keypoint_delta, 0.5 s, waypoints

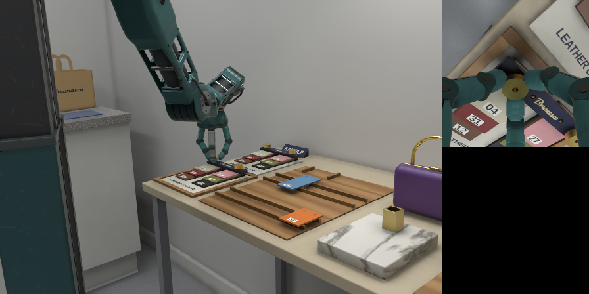R -34 351 1284, 0 100 -1, 82 -1 -57, 20, tips 0 -19 152, 16 9 151, -16 9 152. Base. Camera 1193, -1 24 97, 100 4 0

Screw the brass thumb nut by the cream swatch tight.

R500500500533500513467500487t500499500i500500499m499500500 B500500500
